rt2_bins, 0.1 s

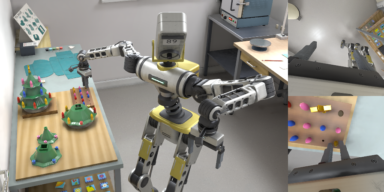R 24 -687 853, 0 1 -100, -17 -99 0, 21. L 359 435 1105, 0 0 -100, 0 -100 0, 110. Base. Camera 1221 917 1942, -64 -58 -51, -67 74 0

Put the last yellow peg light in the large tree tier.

0 128 127 126 128 128 128 206 128 128 128 128 128 128 0 128 128 128
